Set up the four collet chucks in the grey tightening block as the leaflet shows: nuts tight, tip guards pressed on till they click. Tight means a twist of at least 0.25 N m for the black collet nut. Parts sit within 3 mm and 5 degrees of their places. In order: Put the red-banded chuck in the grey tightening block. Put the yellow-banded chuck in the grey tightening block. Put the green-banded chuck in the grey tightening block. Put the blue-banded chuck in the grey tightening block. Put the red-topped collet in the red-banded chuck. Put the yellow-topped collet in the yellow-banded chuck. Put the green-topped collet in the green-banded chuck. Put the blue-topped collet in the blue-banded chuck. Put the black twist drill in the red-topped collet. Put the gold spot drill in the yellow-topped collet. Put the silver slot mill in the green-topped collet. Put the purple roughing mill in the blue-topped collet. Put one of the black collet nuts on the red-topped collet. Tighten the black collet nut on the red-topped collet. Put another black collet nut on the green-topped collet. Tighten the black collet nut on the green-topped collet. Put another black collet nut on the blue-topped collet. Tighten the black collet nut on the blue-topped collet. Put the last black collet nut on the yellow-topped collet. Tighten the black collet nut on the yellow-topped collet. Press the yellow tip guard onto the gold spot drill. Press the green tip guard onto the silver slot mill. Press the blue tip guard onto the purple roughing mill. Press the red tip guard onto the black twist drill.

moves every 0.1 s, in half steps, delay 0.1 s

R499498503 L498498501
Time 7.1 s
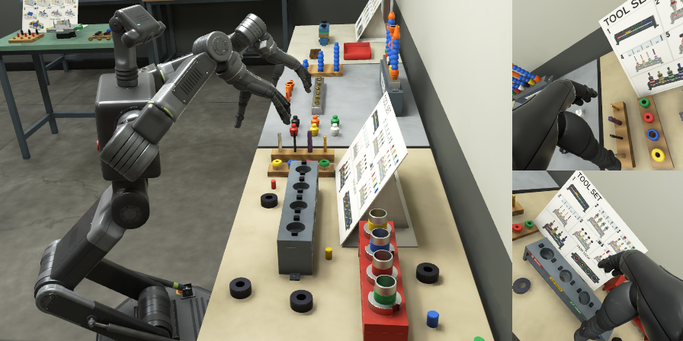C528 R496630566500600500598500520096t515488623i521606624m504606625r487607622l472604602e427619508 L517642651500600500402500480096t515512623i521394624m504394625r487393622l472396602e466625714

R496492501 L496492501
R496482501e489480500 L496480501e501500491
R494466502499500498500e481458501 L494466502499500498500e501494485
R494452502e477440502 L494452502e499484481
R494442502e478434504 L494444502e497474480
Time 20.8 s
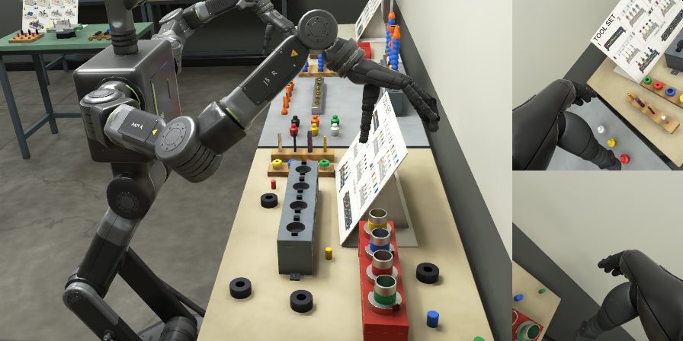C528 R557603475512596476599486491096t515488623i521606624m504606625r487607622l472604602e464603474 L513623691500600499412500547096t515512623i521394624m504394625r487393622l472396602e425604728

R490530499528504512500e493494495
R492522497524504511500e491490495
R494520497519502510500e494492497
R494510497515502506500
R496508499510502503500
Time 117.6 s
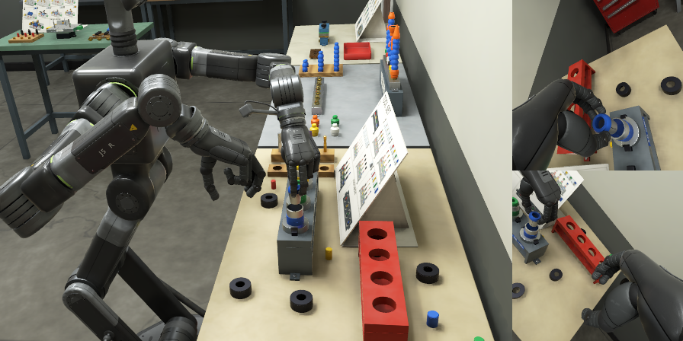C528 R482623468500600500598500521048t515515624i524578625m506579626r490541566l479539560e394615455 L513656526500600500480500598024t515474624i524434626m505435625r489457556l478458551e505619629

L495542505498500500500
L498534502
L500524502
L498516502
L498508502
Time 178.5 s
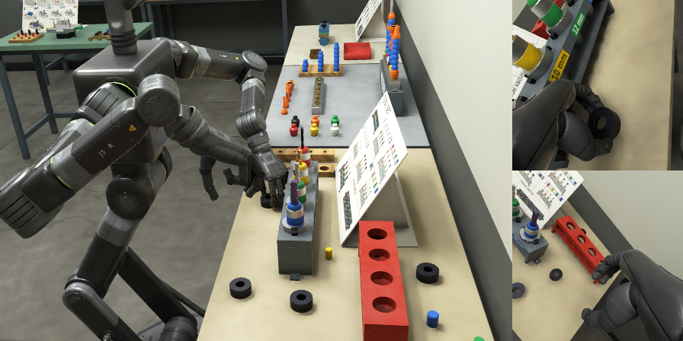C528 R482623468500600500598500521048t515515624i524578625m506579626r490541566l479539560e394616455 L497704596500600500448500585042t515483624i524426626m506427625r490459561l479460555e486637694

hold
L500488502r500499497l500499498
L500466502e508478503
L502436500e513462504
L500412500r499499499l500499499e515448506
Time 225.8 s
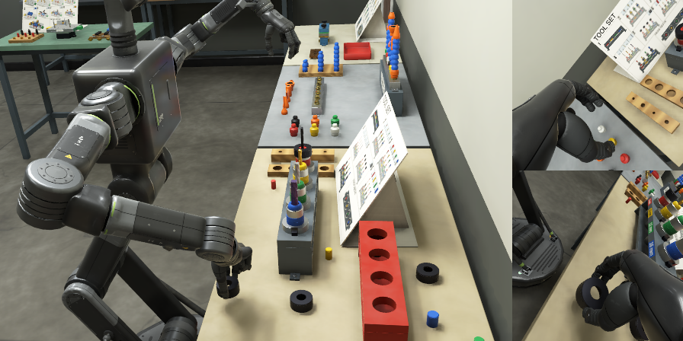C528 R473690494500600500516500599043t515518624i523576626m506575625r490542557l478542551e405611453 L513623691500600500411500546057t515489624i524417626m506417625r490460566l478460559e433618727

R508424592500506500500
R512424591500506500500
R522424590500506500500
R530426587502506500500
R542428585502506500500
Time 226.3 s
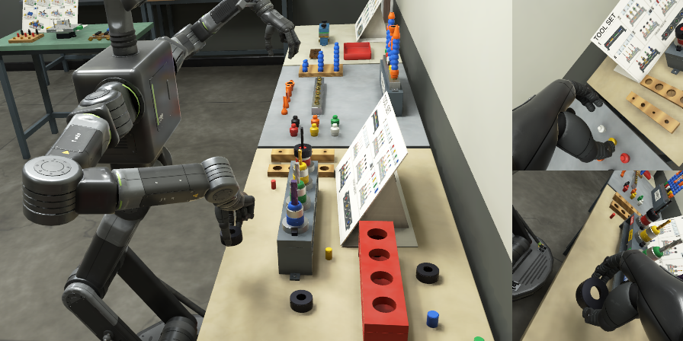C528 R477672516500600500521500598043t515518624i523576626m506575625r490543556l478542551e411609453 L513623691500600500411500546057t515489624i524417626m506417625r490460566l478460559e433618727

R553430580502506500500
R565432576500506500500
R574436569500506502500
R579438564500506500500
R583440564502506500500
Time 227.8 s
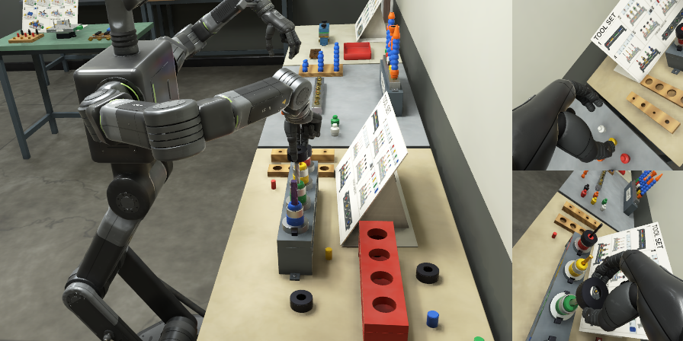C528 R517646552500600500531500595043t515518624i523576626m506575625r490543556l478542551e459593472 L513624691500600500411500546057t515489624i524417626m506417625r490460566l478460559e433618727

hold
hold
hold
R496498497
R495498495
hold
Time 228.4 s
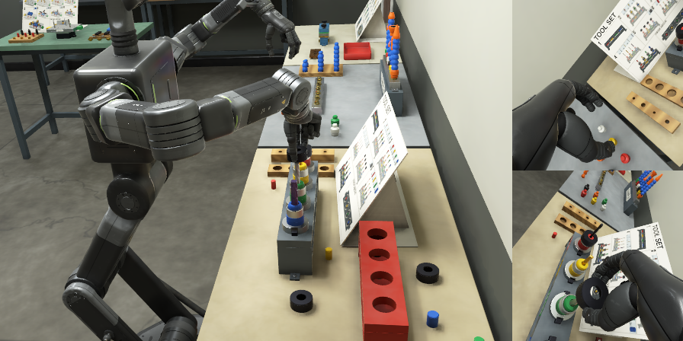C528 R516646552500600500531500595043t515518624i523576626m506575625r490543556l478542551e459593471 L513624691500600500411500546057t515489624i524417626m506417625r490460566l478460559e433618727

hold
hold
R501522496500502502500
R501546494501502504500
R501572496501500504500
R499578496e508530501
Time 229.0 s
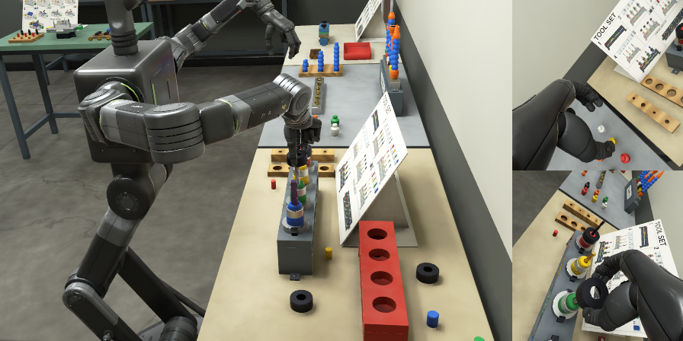C528 R517654552498600500531501595043t515518624i523576626m506575625r490543556l478542551e460597471 L513624691500600500411500546057t515489624i524417626m506417625r490460566l478460559e433618727

R500568498e508522503
R498548498
R498530498
R498520498
R498510498
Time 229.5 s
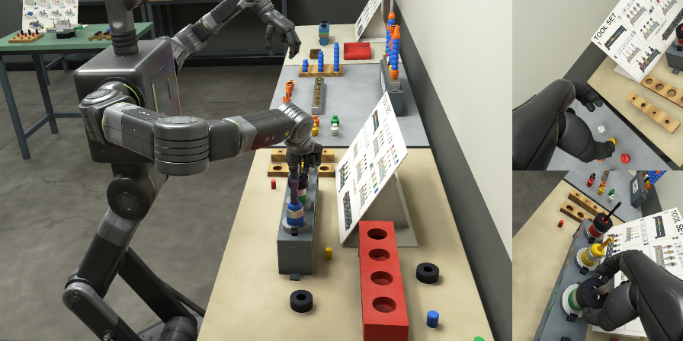C528 R517665552498600500531501595043t515518624i523576626m506575625r490543556l478542551e461602472 L513624691500600500411500546057t515489624i524417626m506417625r490460566l478460559e433618727

R500502498
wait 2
Rt502517497i499491498m500494499
R500500498500504500500
R500500498500522500500
R500500498498544500500t502516497
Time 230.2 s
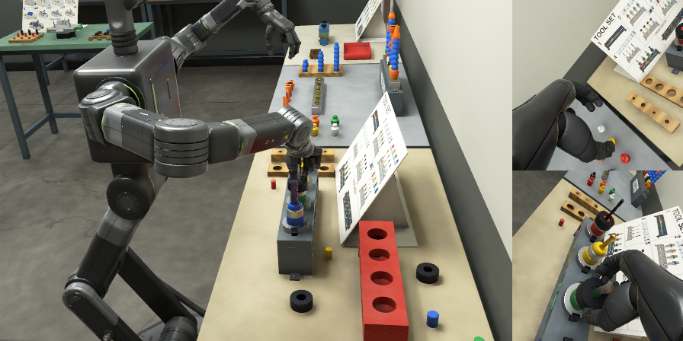C528 R517666551498600500533500594043t515517624i524575625m506574625r490543556l478542551e461601471 L513624691500600500411500546057t515489624i524417626m506417625r490460566l478460559e433618727

R500500498498560500500
R500500498498566500500
R500500498498568500500e498490500
R500502498498574500500
R500502498498582500500
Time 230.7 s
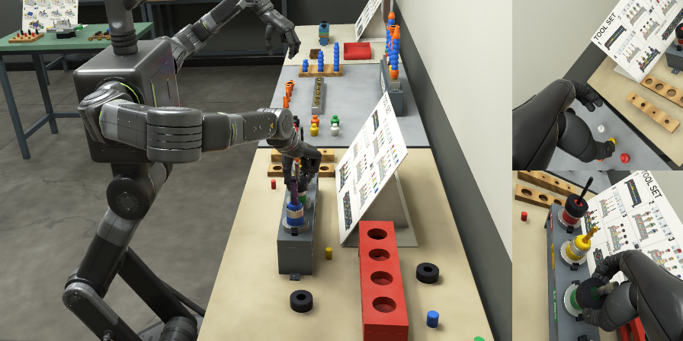C528 R516666551498600500575502566043t515517624i524575625m506574625r490543556l478542551e460596471 L513624691500600500411500546057t515489624i524417626m506417625r490460566l478460559e433618727

R502500498498586500500
R502500498498596500500
R502500498498610500500
R502500498498618500500t503518497i499492499m500495499
R502500498496622501500e576502589
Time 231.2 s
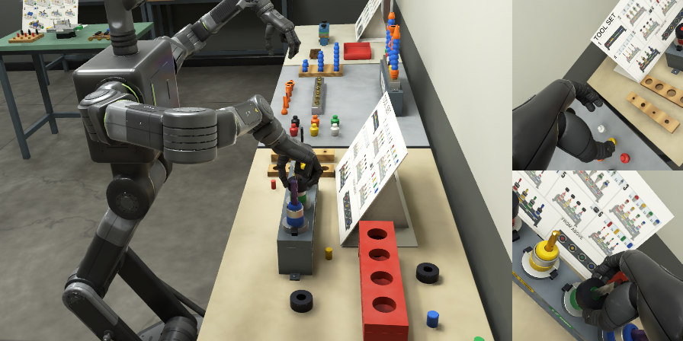C528 R516666551498600501600502491043t515517624i524575625m506574625r490543556l478542551e471599481 L513623691500600500411500546057t515489624i524417626m506417625r490460566l478460559e433618727

R502500498496620501500
R502500498494616501500t504517497i499493499e561494597
R502500498496584503500m500496499e540486571
R501500496498540502500t505516497
R501500496t505515498
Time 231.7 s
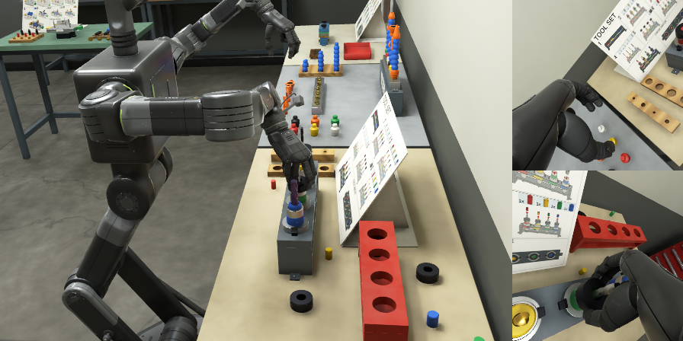C528 R516666551498600500558501418043t514517624i523575625m506574625r490543556l478542551e482597498 L513624691500600500411500546057t515489624i524417626m506417625r490460566l478460559e433618727

hold
hold
R502498498500500500500t504517497
hold
hold
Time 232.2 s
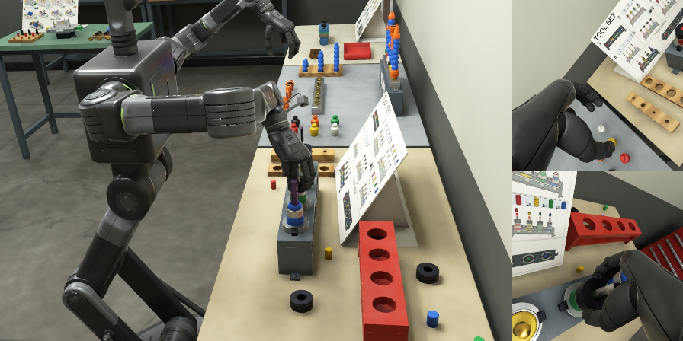C528 R516666551499600501556501417043t515516624i523575625m506574625r490543556l478542551e483597498 L513624691500600500411500546057t515489624i524417626m506417625r490460566l478460559e433618727

hold
R502500498t503512499i500495500m500497500
R504500497498498502500t501503500i500499500m500499500
R504500497500480502500t500499500i500501500m500501500
R504500497500456502500t500499500
R502500498502422502500t500499500i500502500m500502500e467488448
R499500496502398502500t500499500i500503500m500502500
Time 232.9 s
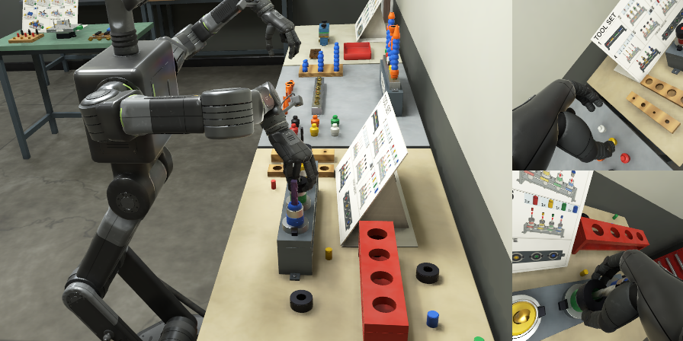C528 R517667551498600500577502436048t515513624i524576625m506575625r490543556l478542551e479596493 L513624691500600500411500546057t515489624i524417626m506417625r490460566l478460559e433618727

R496500497502386502500m500502500e436494412
R496498497502382500500
R498498498504384499500e430502425
R498498498504388499500t500501500m500501500r500499501l500499501e438490444
R500498500504402499500m500502500r500498504l500498504
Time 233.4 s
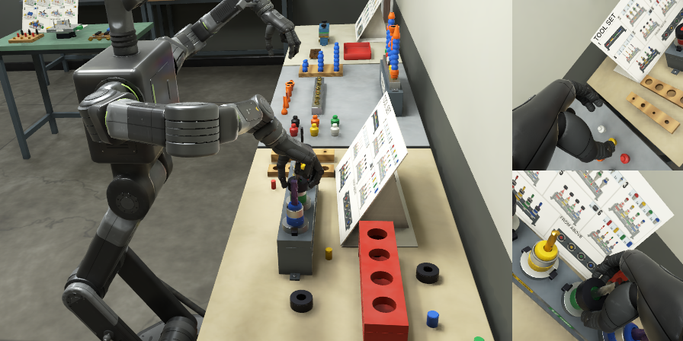C528 R516667551497600499596503527051t515513624i524578625m506577625r490542556l478541552e464595475 L513623691500600500411500546057t515489624i524417626m506417625r490460566l478460559e433618727

R500498500504416499500t500501500i500501500l500499503e471484480
R500498498504428499500t500501500r500499507l501498503 L500498498
R502498498504432499500l501498503
R502498498504434499500r500500504l501499503e499532492
R502498498502432500500m501500500r500500502
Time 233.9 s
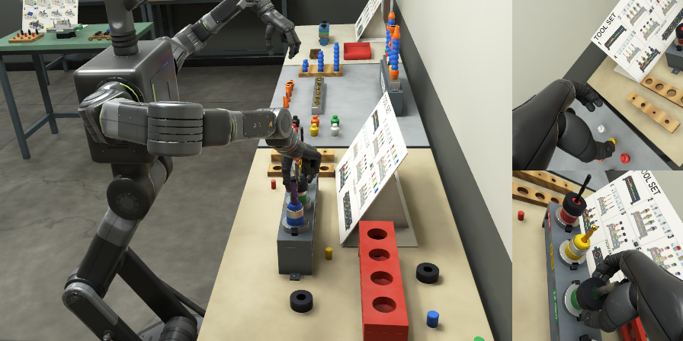C528 R517667552498600500561502579051t515514624i524579625m506579625r490540564l479538557e460595472 L513624691500600500411500546057t515489624i524417626m506417625r490460566l478460559e433618727

R499498496502430500500l501500501
R498498498502420500500l500500501
R498500500504412499500
R498500500504400499500l500501501
R498500498502392500500e558530555
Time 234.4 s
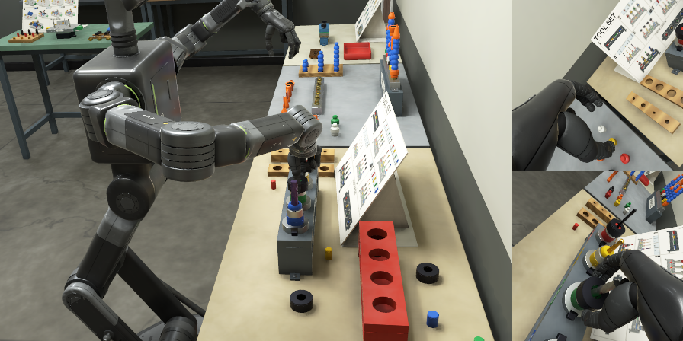C528 R517667551498600500496500600051t515514624i524579625m507579625r490540566l478539559e466607475 L513623691500600500411500546057t515489624i524417626m506417625r490460566l478460559e433618727

R498498498502384500500
R498498498502382500500e570510586
R498496498502382500500
R499500496500384500500e556498591
R499504496500406500500
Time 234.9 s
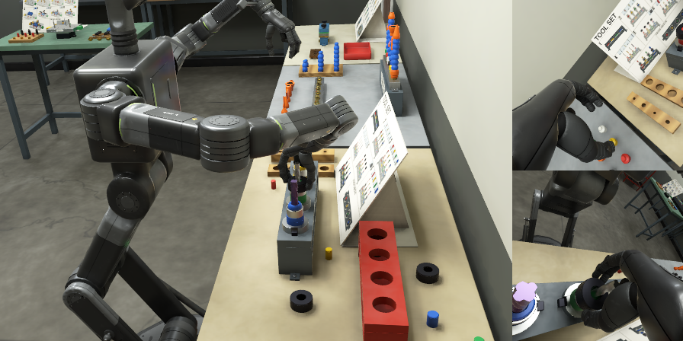C528 R516667551498600501414498551051t515514624i524579625m507579625r490540566l478539559e481610495 L513624691500600500411500546057t515489624i524417626m506417625r490460566l478460559e433618727

R499498496498450500500
hold
R497498494498498498500
hold
hold
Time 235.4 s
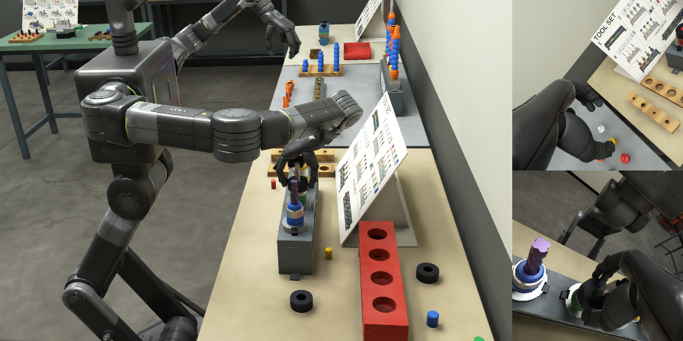C528 R516666551498600500405498530051t515514624i524579625m507579625r490540566l478539559e484610499 L513623691500600500411500546057t515489624i524417626m506417625r490460566l478460559e433618727

R498498502t500503500i500497500m500498500
R496498503500504500500t500505500i500495500m500495500
R496498503500522500500t500505500i500495500
R498498498500546500500t500506500i500498500m500498500e484496468
R500498498498576500500t502520496i499492499m499493498r500500498l501500498
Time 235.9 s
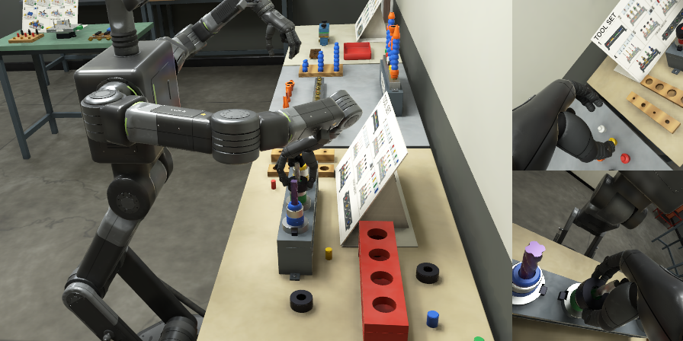C528 R516666552498600500410498544045t514516625i524576625m507576625r490540566l478539559e483610497 L513624691500600500411500546057t515489624i524417626m506417625r490460566l478460559e433618727

R500500498498602500500t504531492i498486497m499488496r500500497e454494425
R498500498498614500500t504527493i498487497r500500497l501500497
R496498499500618498500t504524494i498486497m500489497r500500497
R496498499498618498500t503521495i499488498m500491498r500500497l501500498e431480422
R498498498500616500500t503518497i499490499m500493499r500500497l500500498
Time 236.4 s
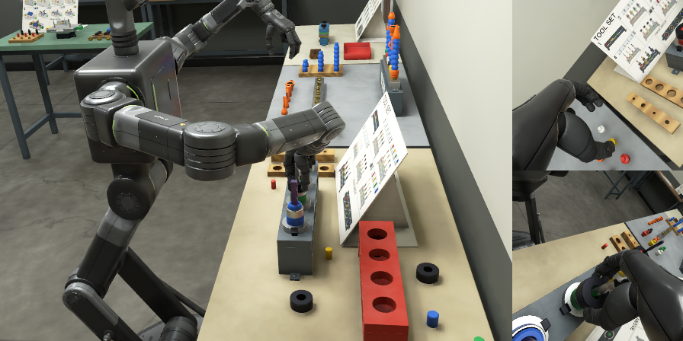C528 R517667552498600499482501598042t514518624i524575625m506574624r490540561l479539556e469608478 L513624691500600500411500546057t515489624i524417626m506417625r490460566l478460559e433618727

R498498500500602500500t503516497i499491499m500494499r500500497l500500498e448452454
R498498500500588498500t504514498i499493499m500495499r500501497l500501498e465440476
R498498500498580498500t503512498i499494499m500497499l500501498
R498498500498574500500t503511499i499495500m500498500r500501498l500501498
R498498500500568500500t503510499e496438513
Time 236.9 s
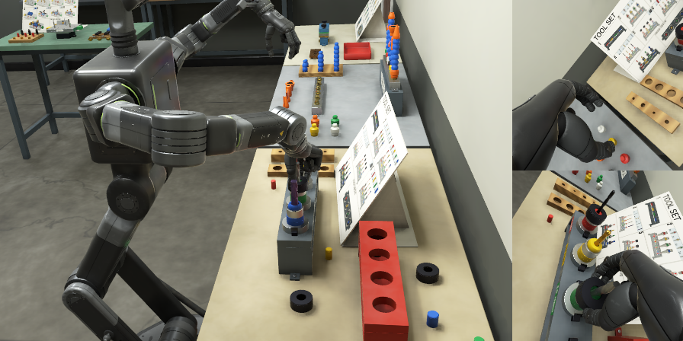C528 R517667551497600500555502584043t514517625i524575625m506574625r490541557l478540552e460595472 L513624691500600500411500546057t515489624i524417626m506417625r490460566l478460559e433618727

R498498500500564500500r500501499l500501499
R496500501498564500500t504510499i499496499m500498500r500502499
R498500500496572501500t504509499m500499500r500502500
R498498500498580498500t504508499r500501501l500500501
R500498500498588498500t504510498m500498499e536506531
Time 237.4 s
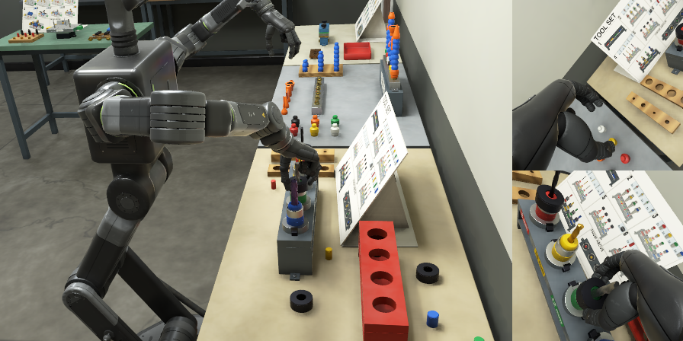C528 R516667551497600501595502532044t514517625i523575625m506575625r490543557l478541552e462589475 L513624691500600500411500546057t515489624i524417626m506417625r490460566l478460559e433618727

R500498500498600498500t504512498i500494499m500496499
R500498500496612501500t504514498i500493499m500495499r499500499l501500500e569494578
R500498500496618501500t504517497i499492499m500494499l501500499
R502498500496620501500e572500601
R502498500496620501500t504516498
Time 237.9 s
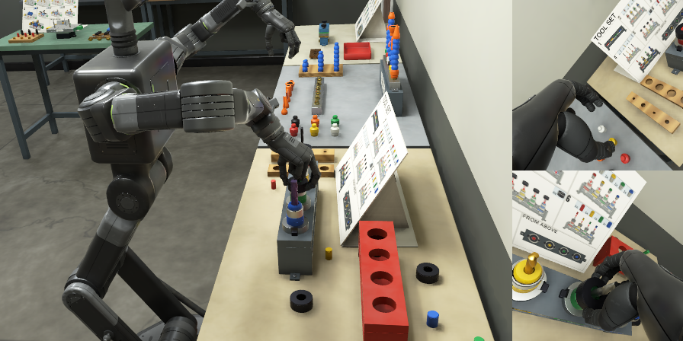C528 R516667551497600501586503449043t514517624i523575625m506574625r490543557l478541551e477590491 L513623691500600500411500546057t515489624i524417626m506417625r490460566l478460559e433618727

R502498500496598501500t504515498m501495499
R502498500496556501500i500493499m501496499l500501500
Rt504513498
R502498498t504512498i499494499m500496499
hold
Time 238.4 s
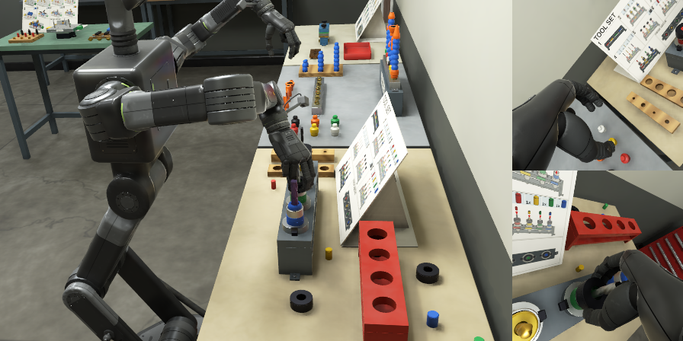C528 R516667551498600500556502417043t514517624i524575625m506575625r489543556l478542551e483592501 L513624691500600500411500546057t515489624i524417626m506417625r490460566l478460559e433618727

Rt503509499i499495499m500497499
Rt501503500i500498500m500499500
R502498500500496500500t500499500i501500500m500501500
R502498500500480500500t500499500i500501500m500501500e493486493
R502498498500458500500t500499500i500502500m500502500
R500498498502426500500t500498500i500502500m500502500
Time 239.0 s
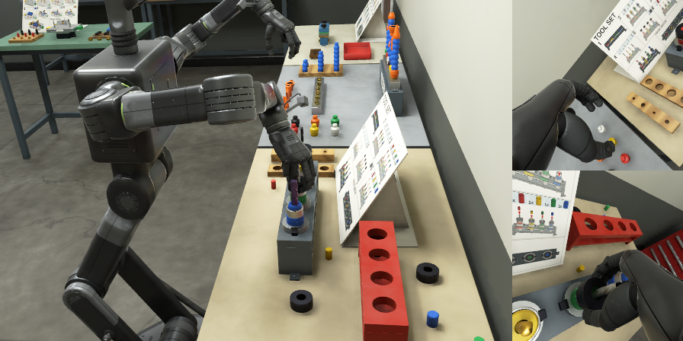C528 R517667551497600500563502422047t514515625i524577625m506577625r489543556l478542551e481590499 L513624691500600500411500546057t515489624i524417626m506417625r490460566l478460559e433618727

R500498498504402499500t500498500i500503500m500502500e454492425
R497498496504388499500t500498500i500502500
R497498496504382497500e432502414
R498498498502382498500t501500500m500501500r500499504l500499501
R500498500502386500500t501501500l501497503e440492441
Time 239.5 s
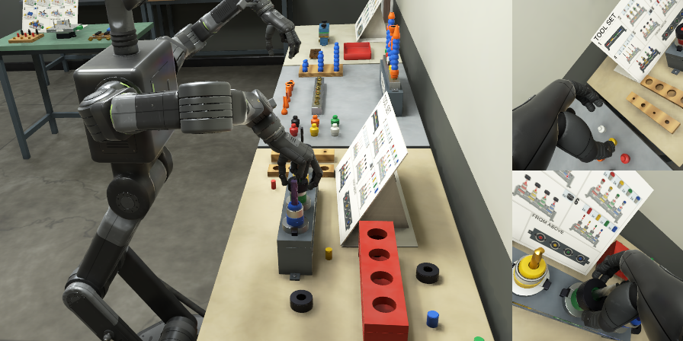C528 R516667551497600500600503507052t514513625i524579625m506579625r490542557l478542552e467590480 L513624691500600500411500546057t515489624i524417626m506417625r490460566l478460559e433618727

R500498500504404499500r501497505l501497504e457480467
R502498498504422499500r501498504l501499505
R500498498504434499500r500498503l500500504
R502498498504440499500r500500502l500500503
R502498498502442500500r500500502e496524488
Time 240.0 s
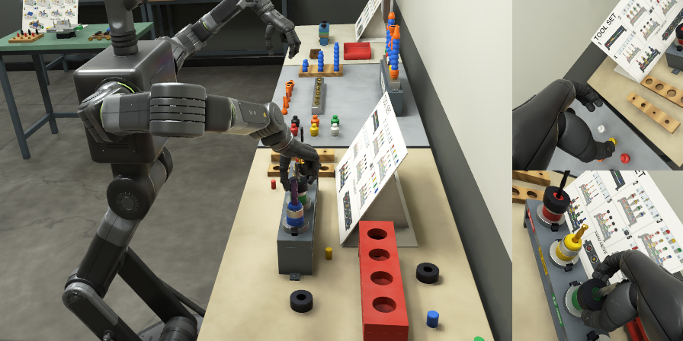C528 R516667552497600500576502565051t515514625i524579625m506579625r490539563l479539558e461586475 L513624691500600500411500546057t515489624i524417626m506417625r490460566l478460559e433618727

R502498498502442498500l500500502e497560478
R497500496502440500500t500501500
R497500496502436500500r500501501
R498498498502426500500
R498498500502414500500
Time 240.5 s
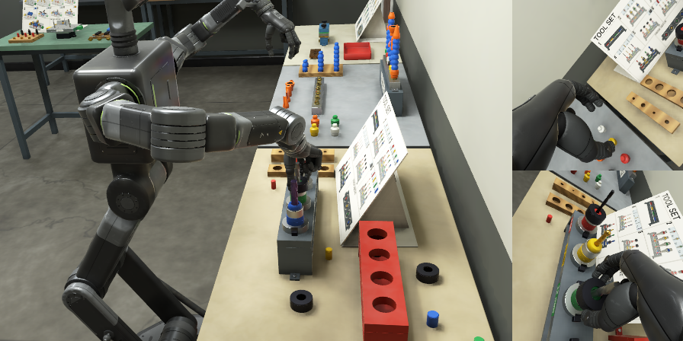C528 R516667552498600500535501594051t515514625i524580625m506579625r490540566l478539560e462600473 L513623691500600500411500546057t515489624i524417626m506417625r490460566l478460559e433618727

R500500500502402500500
R500500498504392499500e560534555
R498500498504386499500
R498498498502384500500
R498498498500380500500e564508590
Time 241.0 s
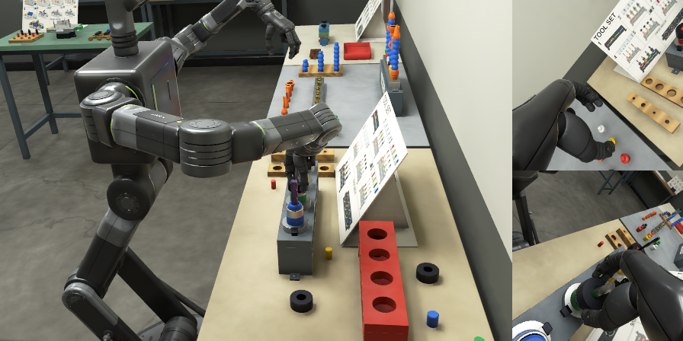C528 R516667552498600501451498587051t515514625i524580625m506579625r490540566l478539560e476609486 L513624691500600500411500546057t515489624i524417626m506417625r490460566l478460559e433619727

R498500498500380500500
R499498496500406500500e542492575
R497498496500448500500
hold
hold
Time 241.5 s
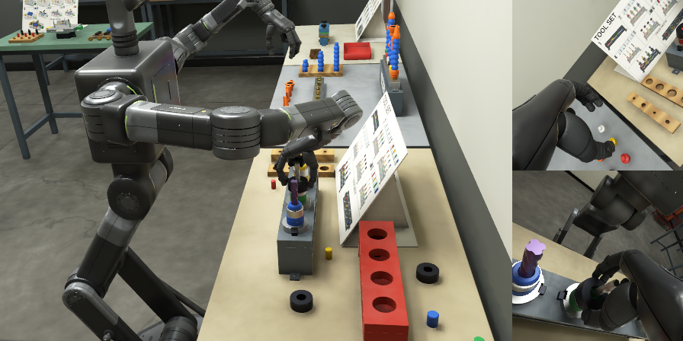C528 R516666552498600501405497532051t515514625i524580625m506579625r490540566l478539560e484608499 L513624691500600500411500546057t515489624i524417626m506417625r490460566l478460559e433618727

hold
R500498498t500503500i500497500m500497500
R500498500498504500500t500505500i500495500m500495500
R500498498498522500500t500505500i500495500m500495500
R498498498498546500500t500506499i500498500m500498499l501500499
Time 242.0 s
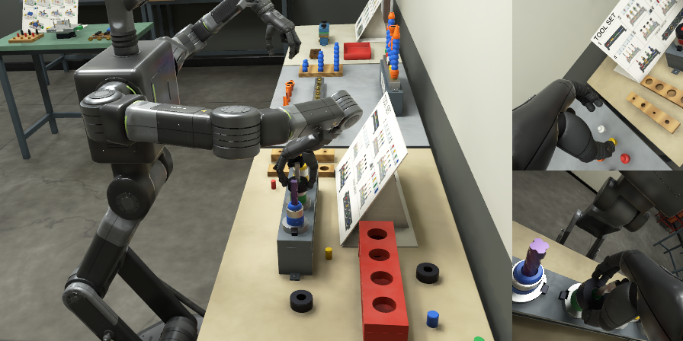C528 R516667552497600500407498537045t515516625i524577626m506576626r490540566l478539560e484608499 L513624691500600500411500546057t515489624i524417626m506417625r490460566l478460559e433618727

R497500496500576498500t501518497i499492499m500493498r500500497l501500497
R497500496498600498500t503528493i499487497m500489496e451496422
R497498496498616500500t504524494i499489498m500490497r500500497l501500497
R498498498498618500500t504523495i499488498m500489498r500500497l501500498e435482418
R498498498498618500500t505520496i498489498m500490498l500500498
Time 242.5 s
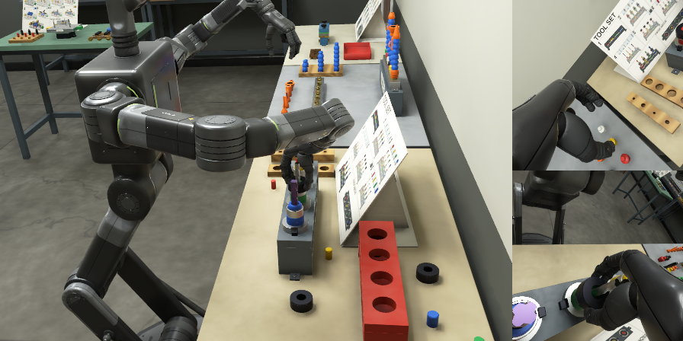C528 R517667552497600499454499589042t513519624i524575625m506575625r491540562l479539556e472607481 L513624691500600500411500546057t515489624i524417626m506417625r490460566l478460559e433618727

R498498498500614498500t505517497i498491499m500492499r500500497l500500498e435460438
R498498498500602498500t504514498i499493499m500494499l500500498
R498498498500588498500t503512498i499494499m500495499r499500497l500501498e463438477
R498498500498578500500t502510498i499495499m500496499l500501498
R498498500498572500500t502509499m500497500r500501498l500501498
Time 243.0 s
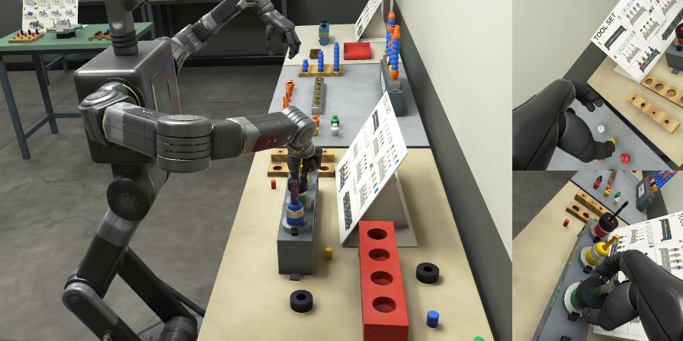C528 R517667551498600500538501593043t515517625i524575625m506574625r490540558l479540553e461595472 L513623691500600500411500546057t515489624i524417626m506417625r490460566l478460559e433618727

R498498500498566500500e493454507
R498498498500562500500t503514498i499494499m500496499r500502499l500501499e497480504
R498498498498564500500
R498498498498570498500
R498498500498576498500m500495499r499501499
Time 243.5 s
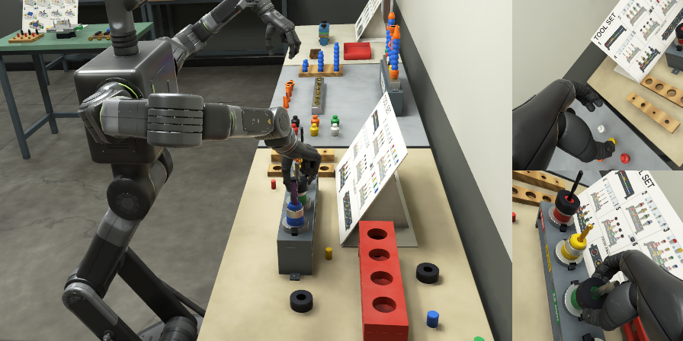C528 R516667551497600500585503553043t515517625i523575625m506575625r490542557l478541551e461589474 L513624691500600500411500546057t515489624i524417626m506417625r490460566l478460559e433618727

R500498500498584498500
R500498500498598500500
R500498500496612501500e568496572
R502498500496616499500
R502498500496618499500e571498597
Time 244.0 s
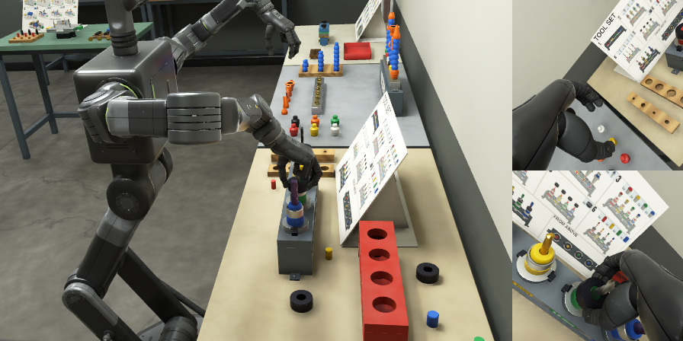C528 R516667551497600501598503481043t515517625i523575625m506574625r489543556l478542551e473591486 L513623691500600500411500546057t515489624i524417626m506417625r490460566l478460559e433618727

R502498498496618501500
R502496498496604501500e549510582
R502496498496566501500
hold
hold
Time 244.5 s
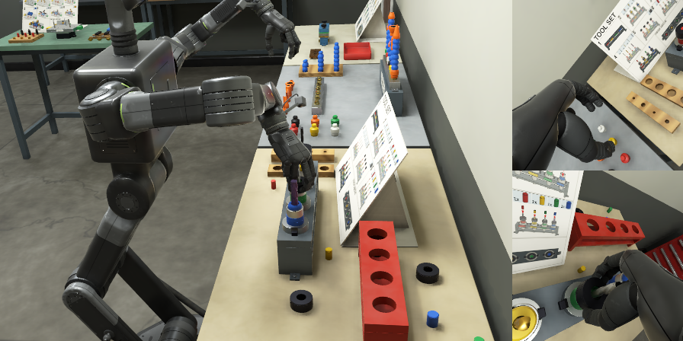C528 R516667551498600500557501418043t514517625i523575625m506574625r489543556l478542551e483592500 L513624691500600500411500546057t515489624i524417626m506417625r490460566l478460559e433618727

hold
Rt504512498i500495500m500496499
R504498497500496500500t501505500i500498500m500498500
R504498497500478500500t499500500i499500500m500501500
R504498497502454500500t500499500i500501500
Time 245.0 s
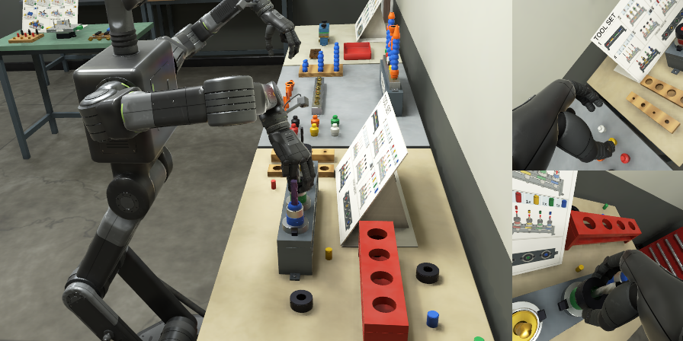C528 R516667551497600500558501418044t515516625i523575625m506574625r489543556l478542551e482592500 L513623691500600500411500546057t515489624i524417626m506417625r490460566l478460559e433618727

R502498498502424500500t500499500i500502500m500502500e467486446
R500498498504400499500t500499500i500503500m500502500
R498498498504386499500t499499500i500502500m500503500e438494413
R497498496504382497500m500502500
R498498498504386497500r500500501e431500422
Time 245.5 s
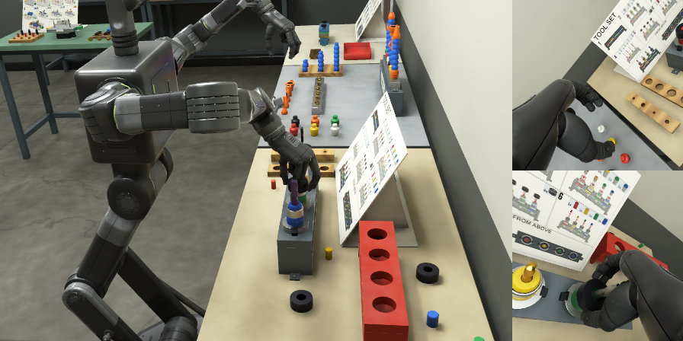C528 R517667551497600500598503479050t515513625i523578625m506578625r489543556l478542551e470591482 L513623691500600500411500546057t515489624i524417626m506417625r490460566l478460559e433618727

R498498498502392500500m500501500r500499501l500499501
R500496500502406500500r500498503l500499504e457482465
R502496500504422499500t500501500r501497503l500499503e474476485
R500498500504432499500i500501500r500499505
R500498498504438499500r500500504l501500502
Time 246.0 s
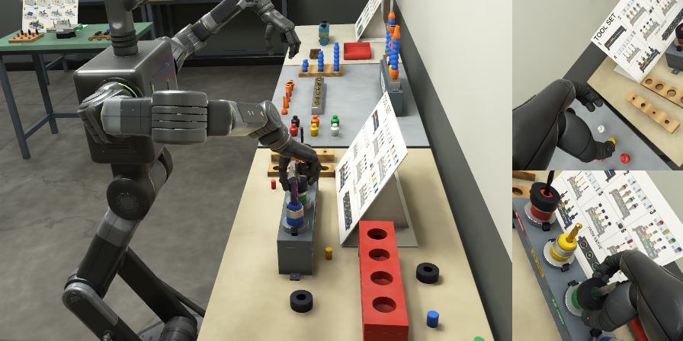C528 R516667552497600499583503556051t514513625i523578625m506579626r490540559l478540554e461587475 L513624691500600500411500546057t515489624i524417626m506417625r490460566l478460559e433618727

R502498498502438500500r500500503e496528486
R502498498502438498500r500500502e500560482
R499500496502438500500r500500502l500500502
R497500496502434500500t500501499r500500502
R498498498502422500500r500500502l500500502
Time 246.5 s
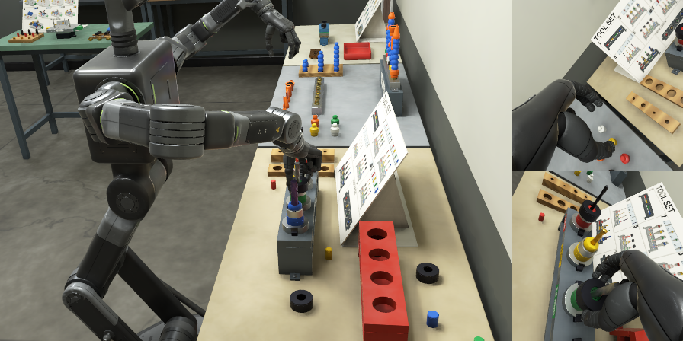C528 R516667551498600499538501592050t515514625i523579625m506579626r490540565l478540557e461598472 L513624691500600500411500546057t515489624i524417626m506417625r490460566l478460559e433618727

R498500500504412499500
R500500500504400499500l500499501
R498500498502390500500e560532559
R498498498502384500500
R498498498502384500500l501500501e565510582
